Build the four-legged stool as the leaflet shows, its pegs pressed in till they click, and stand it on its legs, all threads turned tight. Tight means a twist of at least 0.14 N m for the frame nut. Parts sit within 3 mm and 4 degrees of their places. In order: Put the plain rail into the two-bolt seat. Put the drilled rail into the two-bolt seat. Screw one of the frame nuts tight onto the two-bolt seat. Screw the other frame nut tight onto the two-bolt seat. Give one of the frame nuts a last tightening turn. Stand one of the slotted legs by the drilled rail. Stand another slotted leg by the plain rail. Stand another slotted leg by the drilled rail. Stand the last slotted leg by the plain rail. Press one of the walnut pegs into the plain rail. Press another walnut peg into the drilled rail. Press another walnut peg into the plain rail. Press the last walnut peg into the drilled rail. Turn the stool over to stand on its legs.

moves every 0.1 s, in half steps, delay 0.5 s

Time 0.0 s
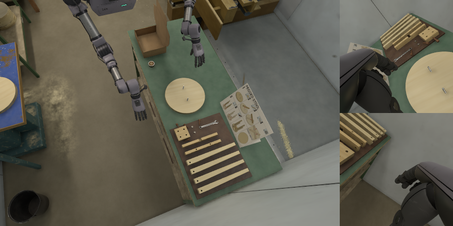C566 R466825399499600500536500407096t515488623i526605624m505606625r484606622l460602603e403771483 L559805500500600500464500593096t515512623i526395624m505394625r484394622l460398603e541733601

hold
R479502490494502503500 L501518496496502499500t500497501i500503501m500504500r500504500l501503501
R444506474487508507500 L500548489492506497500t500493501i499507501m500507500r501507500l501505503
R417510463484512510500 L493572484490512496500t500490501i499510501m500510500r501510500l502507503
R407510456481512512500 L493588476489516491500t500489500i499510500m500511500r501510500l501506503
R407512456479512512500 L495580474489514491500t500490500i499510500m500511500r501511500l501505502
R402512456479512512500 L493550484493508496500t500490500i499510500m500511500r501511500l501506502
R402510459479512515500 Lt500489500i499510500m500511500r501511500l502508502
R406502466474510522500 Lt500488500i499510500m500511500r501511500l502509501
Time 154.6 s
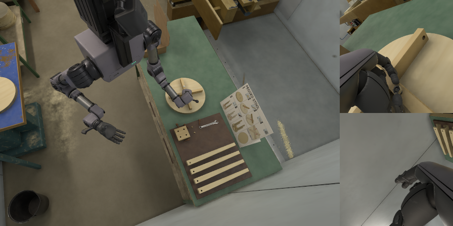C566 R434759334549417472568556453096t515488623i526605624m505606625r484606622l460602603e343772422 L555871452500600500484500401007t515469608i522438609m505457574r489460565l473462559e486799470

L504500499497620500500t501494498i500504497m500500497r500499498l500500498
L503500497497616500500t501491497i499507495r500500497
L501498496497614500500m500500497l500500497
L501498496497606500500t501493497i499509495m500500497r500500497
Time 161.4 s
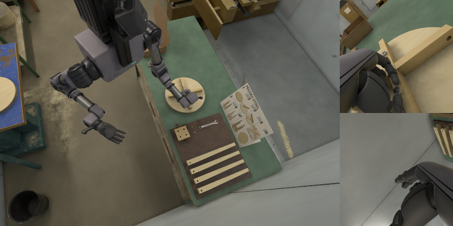C566 R434759334549417472568556453096t515488623i526605624m505606625r484606622l460602603e343772422 L554871453500600500524500403008t516470609i522438610m505457574r489460566l473462560e494798468

L500500503500530500500t500501500i499505500
L499500504500540500500i499505500
L500500503500554500500i499505500
L501502501500580500500t501497498i500502498
L503502503499604499500t501493497i500504496m500500498r500500498l500500498
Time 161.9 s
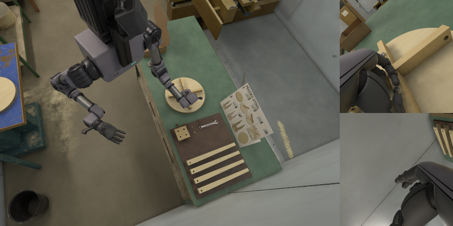C566 R434759334549417472568556453096t515488623i526605624m505606625r484606622l460602603e343772422 L554871453500600500519500402004t515468609i522441610m505457574r489460566l473462560e493798468

L503502503499618499500t501490496i499507495m500500497r500500497
L503500503499620499500m500500497l500500497
L504498501499618499500t501491497i500508496m500500497r500500497
L501500501499618499500m500500497r500500497l500500498
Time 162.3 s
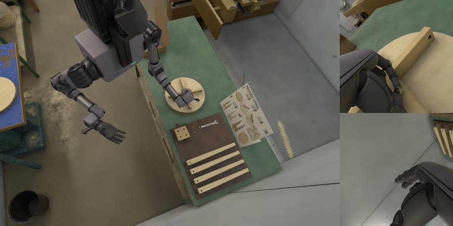C566 R434759334549417472568556453096t515488623i526605624m505606625r484606622l460602603e343772422 L554871453500600500494500400004t515470609i522445611m505457574r489460566l473462560e486799471

L501500501497618500500m500500497l500500498
L501500501497612500500m500500497r500500497l500500498
L500500500497602500500
L500500500497592500500t501493497m500500497r500499497l500499498
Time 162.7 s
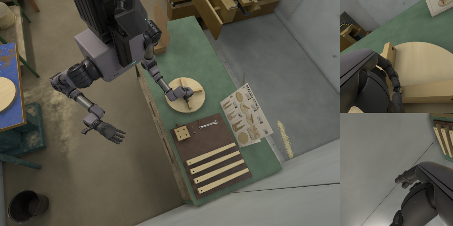C566 R434759334549417473568556453096t515488623i526605624m505606625r484606622l460602603e343772422 L555871454499600500419500442001t515467608i522445609m505457571r489460563l473462558e473797486

L501500501499586501500
L500500503499584501500
L499500501499582501500m500499498r500499499l500499498
L499500501500586503500
